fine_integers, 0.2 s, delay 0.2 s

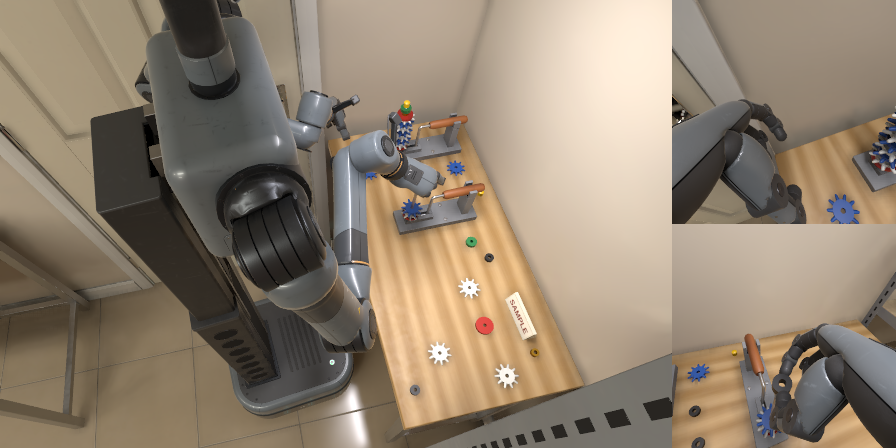R 438 45 228, 25 39 -89, 71 -69 -11, 8, tips 17 29 107, 25 62 109, 6 44 67, -13 41 60. L 331 308 169, 39 -12 -91, -4 -99 11, 36, tips 17 -10 113, 27 -82 114, 6 -43 75, -13 -40 67. Base. Camera 72 -495 1129, 13 47 -87, 95 -30 -2
43844,4525,22786,-26011,-10606,-5632,787,1705,2863,10730,2532,6194,10882,560,4406,6679,-1336,4138,5958,33069,30821,16924,29619,-263,6041,3603,1692,-1022,11267,2706,-8210,11439,560,-4341,7462,-1312,-4042,6655,0,0,0

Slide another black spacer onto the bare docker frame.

43977,4596,21796,-25947,-10589,-5767,405,1769,3066,10645,2526,5794,10708,560,4403,6631,-1350,4137,5931,33062,30820,16924,29617,-263,6042,3568,1681,-1016,11265,2693,-8241,11453,560,-4342,7473,-1314,-4042,6665,-8,0,-3
